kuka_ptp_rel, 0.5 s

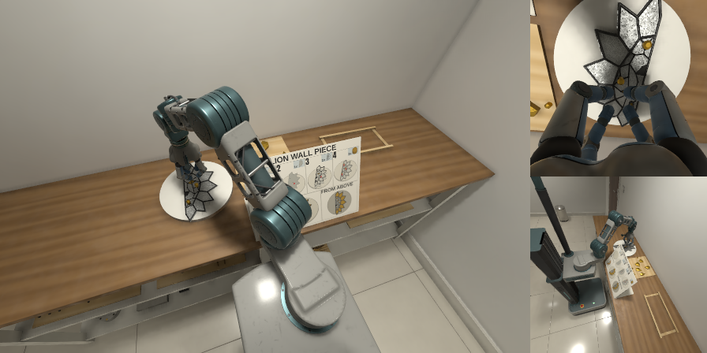R joints -12 -18 34 89 0 56 -20, 601 257 94, 0 1 -100, 63 78 1, 30, tips 0 -24 157, 25 0 157, 0 24 157, -24 0 158. Torso joints 576. Base. Camera 12 141 741, 59 -19 -79, -30 -95 0

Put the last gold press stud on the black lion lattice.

PTP_REL {A1 8.56, A2 3.75, A3 2.16, A4 -3.31, A5 -0.05, A6 1.38, A7 -14.31}
GRIP(29.8)
